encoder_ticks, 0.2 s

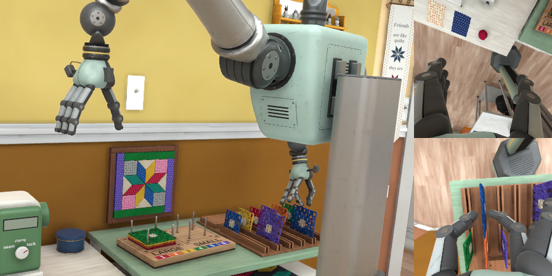R joints 42 77 -71 82 -79 3 17, 296 -546 152, -32 13 -94, 28 96 3, 18, tips 0 -19 145, 23 102 129, 0 17 147, -23 98 133. L joints 11 124 -7 130 -71 29 -141, 341 443 484, 0 0 -100, 0 -100 0, 126, tips 0 76 145, 23 -74 147, 0 -74 147, -23 -74 147. Torso joints 931. Base. Camera -561 1167 635, 61 -78 -14, -77 -63 8
2529,2927,1236,2976,1149,2077,2247,18,0,-19,145,23,102,129,0,17,147,-23,98,133,2175,3460,1965,3521,1238,2376,441,126,0,76,145,23,-74,147,0,-74,147,-23,-74,147,931,0,0,2048

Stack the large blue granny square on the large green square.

2514,2904,1229,2945,1171,2072,2235,18,0,-20,145,23,102,130,0,17,147,-23,103,129,2174,3460,1966,3521,1238,2376,441,126,0,76,145,23,-74,147,0,-74,147,-23,-74,147,931,0,0,2048
